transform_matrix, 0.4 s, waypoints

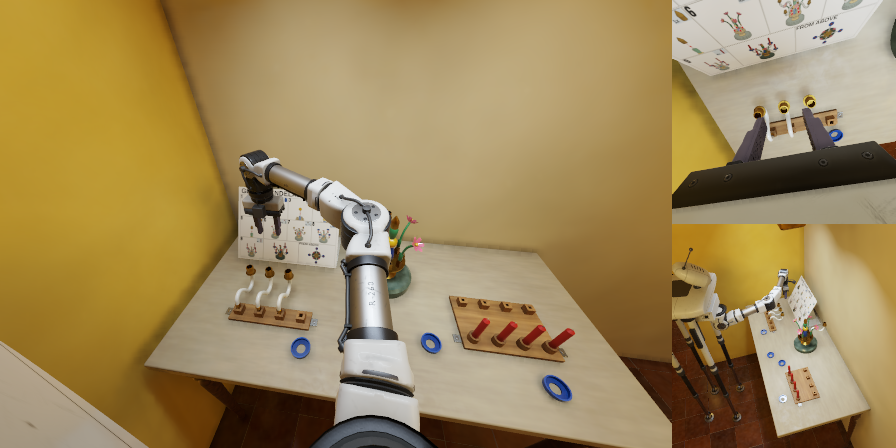R 693 445 1018, -4 -1 -100, 24 -97 0, 50. Base. Camera 250 32 1486, 73 29 -62, 37 -93 0
matrix: 0.971 0.236 -0.035 0.693 0.236 -0.972 -0.008 0.445 -0.036 -0.001 -0.999 1.018; gripper: 0.050
base: 0.000 0.000 0.000

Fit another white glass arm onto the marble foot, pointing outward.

matrix: 0.970 0.235 -0.064 0.629 0.234 -0.972 -0.017 0.513 -0.066 0.001 -0.998 0.911
